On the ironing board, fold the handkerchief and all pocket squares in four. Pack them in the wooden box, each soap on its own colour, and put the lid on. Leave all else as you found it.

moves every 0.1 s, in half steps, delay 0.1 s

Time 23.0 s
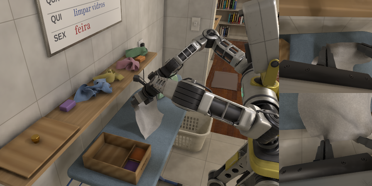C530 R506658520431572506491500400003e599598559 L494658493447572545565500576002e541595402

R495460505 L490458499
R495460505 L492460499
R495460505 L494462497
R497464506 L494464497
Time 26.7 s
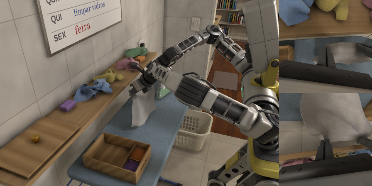C530 R504644521431572506491500400003e601592557 L493644494447572545565500576002e543591402

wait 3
R504502503 L503504494
R508508499 L507508493
R514514498 L511514489e504492497
R519518494500500500500 L516520488
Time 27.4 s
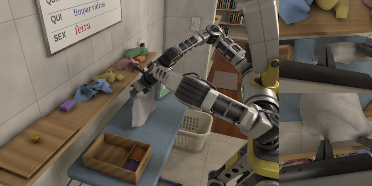C530 R505645520431572506491500400003e601592557 L494645494447572545565500576002e543591401

R523520493 L520522488
R523522493 L522522487498500498500
R525522495 L522522485
R525522493 L524522485
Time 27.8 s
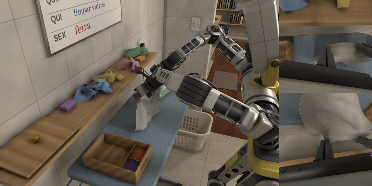C530 R509649518431572506492500400003e602593559 L498649492448572545565500576002e544590399

R527522493 L524520487
R527522493 L524520487
R527522493 L524522485
R525524493 L522524485
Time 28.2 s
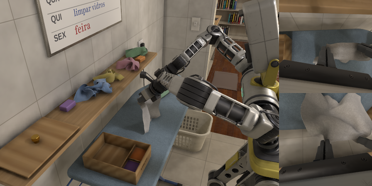C530 R515654516431572506492500400003e604593560 L503654489448572545566500575002e544590397

R523526493 L522524487
R523526495 L522526487
R523526495 L522526487
R523526495 L520526488
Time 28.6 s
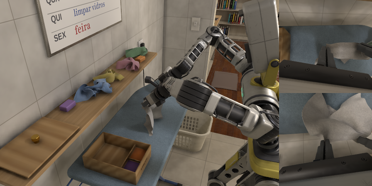C530 R520659514431572506492500400003e604595561 L508659487448573545566500576002e543591396

R523528495 L520526488
R523528495 L520528486
R523526495 L520526486e498504500
R523526495 L520526486
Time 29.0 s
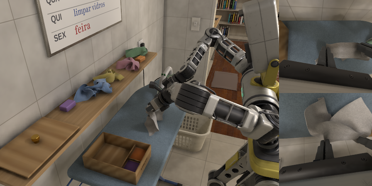C530 R524664512431572506492500400003e603597562 L513664485448573545566500575002e542594395

R523526495e494506499 L522526489
R523526493e494506499 L522526487
R525526493e494510499 L522526487
R525528495 L520526486
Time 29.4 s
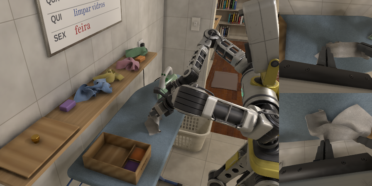C530 R529670510431572506492500400003e602599562 L518670483448573545566500576002e541596395

R523526495 L520526486
R523524495 L522524489
R523524493 L520524488
R521524495 L518522488
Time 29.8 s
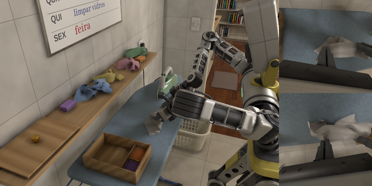C530 R534675508431572506492500400003e600603562 L523675481448572545566500576002e540599395

R517518496 L513518490
R510512499 L509512491
R506508501 L505506495
R504504503502500500500
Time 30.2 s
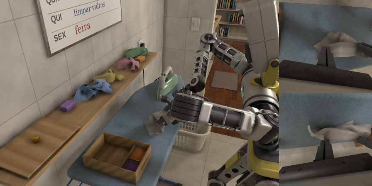C530 R537679507431572506492500400003e599605562 L526679480448572545566500575002e539602395

hold
hold
R499494504 L499494496
R500484502 L499484496
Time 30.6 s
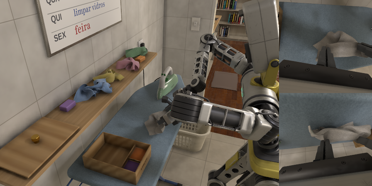C530 R538680507430572506492500400003e599605562 L527679479448573545566500575002e539602395

R502474502500502498500 L499474496
R504466503 L500466498
R504460503500502498500 L500460498498498500500
R504456503501500496500 L503456496
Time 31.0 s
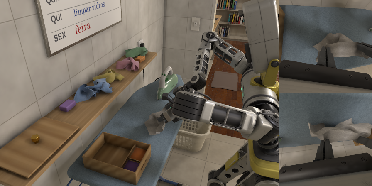C530 R538674506431572506492500400003e601602563 L527674479448573545566500576002e540599394

R504454501501500496500 L503454496496498499500
R504454501503502496500e519462492 L503454496e521460493
R504454501503502496500e519462492 L503454496498500498500e523462491
R506452499501500496500e521468497 L505454495496500497500e522466487
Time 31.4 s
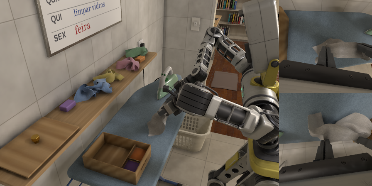C530 R539665506433574506491500400003e605595562 L527665479448574544565501576002e544591392

R506450499501500496500e524470499 L505450495496498497500e522470487
R508450499501502494500 L507448495496498497500e524470487
R510450499501502494500 L509448493497500496500
R512452498501500494500 L511452493495500495500
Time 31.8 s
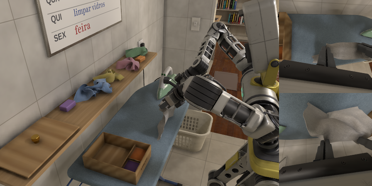C530 R540655505435576506491500400003e610589561 L529655479450576542565500576002e549585389

R513460496501500494500 L513462494
R517470496501500494500 L515472492496500497500
R527480491501500494500 L526480487495500495500
R538488487499502494500 L537488483495500495500
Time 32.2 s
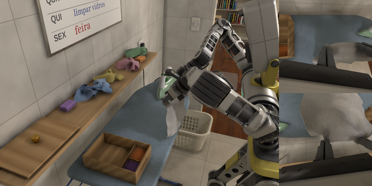C530 R543646504438579506492500400003e613585561 L532646477452578541565500576002e552581387

R540494485 L539492483496498497500
R536500487501500496500 L535500482496498497500
R525516491 L526516487e508492501
R517532494e491498493 L515532492e499498506
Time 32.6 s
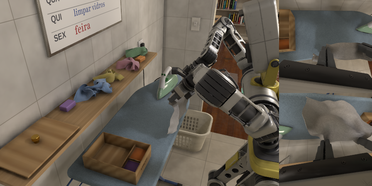C530 R551645501441581505491500400003e616583560 L540645474454580538565500576002e554579385

R510546497e483502492 L509544495e490506513
R506552499 L507552495e484512516
R504552501 L504552497e482516518
R502548500 L500548498e482516518
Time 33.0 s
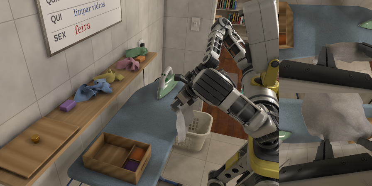C530 R553653500441581505491500400003e612584559 L542653473455581538565500576002e553580388

R502544500 L498544498e482516518
R500540502 L498540498
R500532502 L498532498
R500522502 L498522498
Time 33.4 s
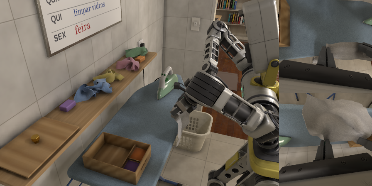C530 R553663500441581505491500400003e607588559 L542663473455581538565500576002e549584392

R500512502 L498512498
hold
hold
hold
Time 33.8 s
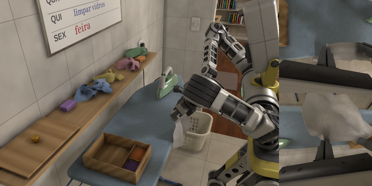C530 R553666500441581505491500400003e606589559 L542666473455581538565500576002e547585393

hold
hold
hold
hold
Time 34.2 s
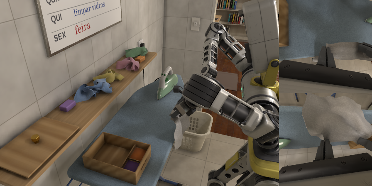C530 R553666500441581505492500400003e606589559 L542666473455581538565500576002e547585393

hold
hold
hold
hold
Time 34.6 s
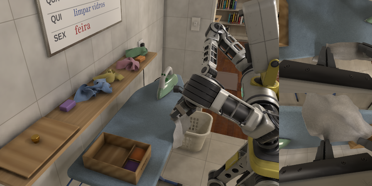C530 R553666500441581505492500400003e606589559 L542666473455581538565500576002e547585393

hold
hold
hold
hold
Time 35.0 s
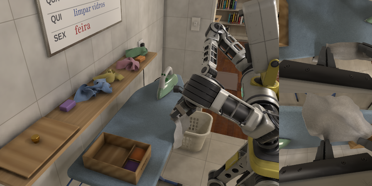C530 R553666500441581505492500400003e606589559 L542666473455581538565500576002e547585393

hold
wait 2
R502508502 L500508500
R499518504 L500516500
R497528506 L496528501
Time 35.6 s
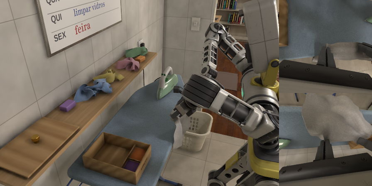C530 R553667500441581505491500400003e605590559 L542667473455581538565500576002e547586393

R495534505 L494536503500502500500
R493538507 L491538505
R491540509 L489538505
R489538509 L487536506498500500500
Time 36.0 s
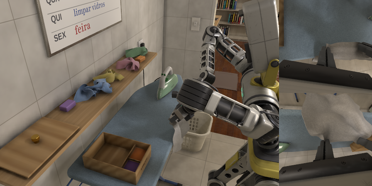C530 R552674501441581505491500400003e602594559 L541674474455581539565500576002e544590396

R485534510 L483534506
R480530512 L479530507
R476530513 L475530509e492514513
R472528514500500498500e488512496 L470528510498500500500e494512515
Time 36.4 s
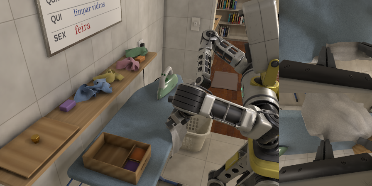C530 R548681503441581505491500400003e599600560 L537681476456581538565500576002e541596399

R468524516 L466524512498500498500
R466520516500500498500 L462520511
R464518515 L462516513498500500500e492524503
R463512517502500498500 L462512513e490528499
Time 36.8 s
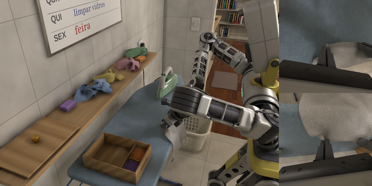C530 R541686506442582505492500400003e597602560 L530686479457582538566500576002e539599401

R463510517 L462508513498500500500e492522501
R464506515500502498500e496516503 L462506513498500498500
R463506517e499526510 L462506513
R463506519500500498500 L462506513498500500500
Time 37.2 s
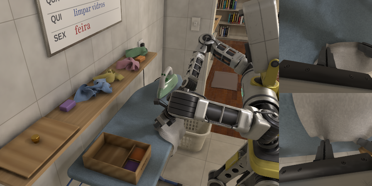C530 R533688509443582505491500400003e596605559 L522688483458583537566500575002e538603402

R461504517501500496500 L460504513498500500500
R461504517 L460502513
R461504517 L458504515498498500500e495516509
R461504519500500498500 L458504515e493524507
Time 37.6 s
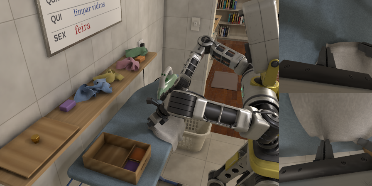C530 R525688513445583505491500400003e595607559 L514689486458583537566500575002e537604404

R461504519 L460504513498500498500e495520509
R461506519 L460504513e496516512
R461506519 L460506513498500500500
R461506519502500498500 L460506513
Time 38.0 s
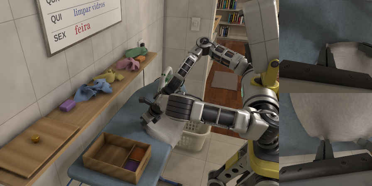C530 R518689516446584505491500400003e593608558 L506689489459584536565499576002e536609407

R463506517 L460506513
R463508517 L460506513498500500500
R461508519 L460506513
R461508519500500498500 L462508513
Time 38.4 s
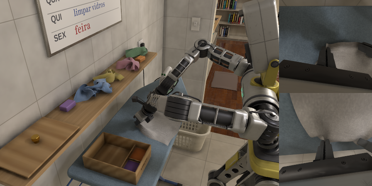C530 R509691520446584505492500400003e590611555 L497691493460584535566500575002e536612411

R463506517 L462508513
R466506516 L462506511498500500500
R468506516 L464506511
R474506513 L473504509
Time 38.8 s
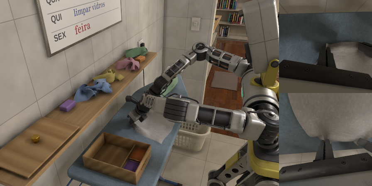C530 R501692523447585504492500400003e587614553 L490692496460585535566500575002e536617415

R482504512 L481504506
R491500507
hold
hold
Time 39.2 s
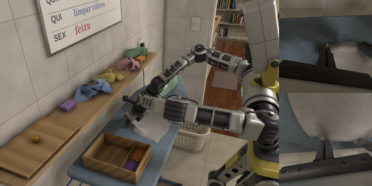C530 R498693524447585505492500400003e586616551 L487693498460585535566500575002e536619418

R500502502500502500540 L496500497498498500540
R500502502500502500540 L496500497498498500540
R500500502502500500540 L498500498500500500540
R500500500502498500531 L500500498500500500531
R500500500500500500500
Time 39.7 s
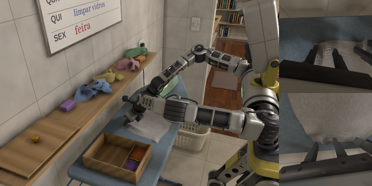C530 R498693525447585505491500400044e585616551 L486693498460585534565500576044e536620418

R500500500
hold
R498500502 L496498497
R497502508 L493498495
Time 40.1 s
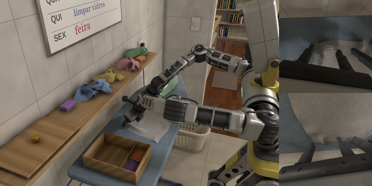C530 R498693525447585505491500400066e585616551 L486693497460585534565500576066e536619418

R498502514 L487500488
R499500520 L486500484
R503496523 L485496480
R507494523 L487494478
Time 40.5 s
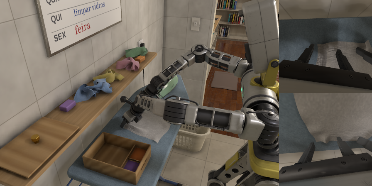C530 R497693528447585505491500400066e586617552 L484693495460585534565500576066e535620416

R508490519500500498500 L493490479500498500500
R510488517500502498500 L498488482
R512486514500504498500 L500486482498496500500
R517486510499506496500 L503484480498494498500
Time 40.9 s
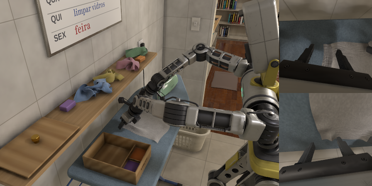C530 R499691532448585505490500400066e589616555 L482691491460585534564500577066e535619412

R519482509499508496500 L509482481497492496500
R522480505499510496500 L513480481497490496500
R524478501501510494500e508474501 L516478482497488496500
R524478499501510494500e508470499 L518480484497488496500
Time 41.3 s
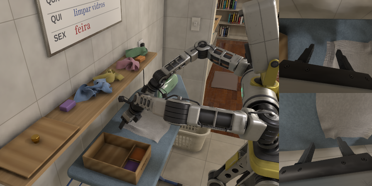C530 R503687534450587508485500401066e591612557 L483687487460587530560500580066e535615409

R518482498499510496500e506482501 L515482490496492497500
R514490500499508496500e504490501 L511488493498494498500
R508494499 L506494497
R502498498
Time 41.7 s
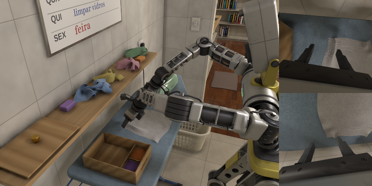C530 R507684534454588511478500402066e593608557 L487683484460588525554501584066e536610408

hold
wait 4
L500500502
hold
hold
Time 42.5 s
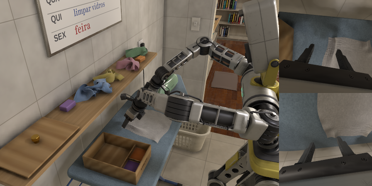C530 R508683533455588511478500403066e593608557 L487683484460588525554500584066e536610408

hold
R504500501498506498490 L503500496499494496490
R508498503497512494500 L505500493497488492500
R512498504495518489500 L507498491495482489500
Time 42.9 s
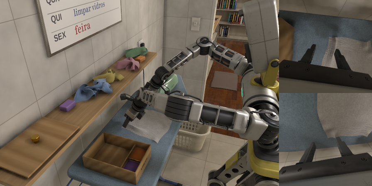C530 R508683534456589511475500403056e593608557 L487683483461589523551500586056e536610408

R516500504494526485500 L510498487494476485500
R518500504492530483500 L510500487494470483500
R520500505492532483500 L510500487494468483500
R518500502492532483500 L514500488494468481500
